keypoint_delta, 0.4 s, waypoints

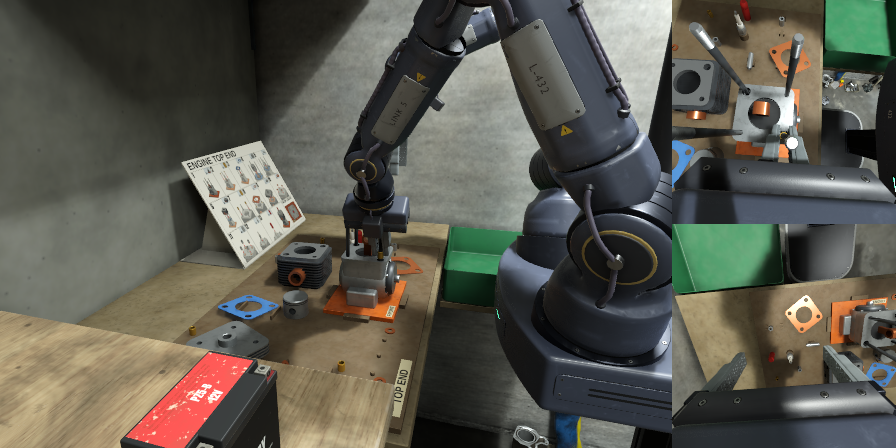R 150 192 1037, 0 100 0, -30 0 -95, 110. L 83 303 773, 14 88 46, 96 0 -29, 11. Base. Camera 1242, 0 31 95, 100 1 0

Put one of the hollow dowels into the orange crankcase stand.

R500500500 L500510501490500502510500496 B500500500
